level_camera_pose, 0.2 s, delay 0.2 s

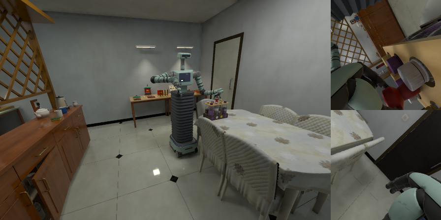R 152 292 1409, 0 100 1, 32 0 -95, 81, tips 13 -10 103, 18 89 104, 3 90 105. L 678 410 1618, -7 37 -93, 100 -2 -8, 23, tips 12 -13 105, 12 -60 105, 5 -38 53. Base. Camera 675, -1 31 95, 100 4 0
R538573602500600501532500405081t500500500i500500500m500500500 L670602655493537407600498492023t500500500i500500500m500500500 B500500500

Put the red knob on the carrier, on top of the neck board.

L670603654468537413594498465008t500486498i502513497m500500501
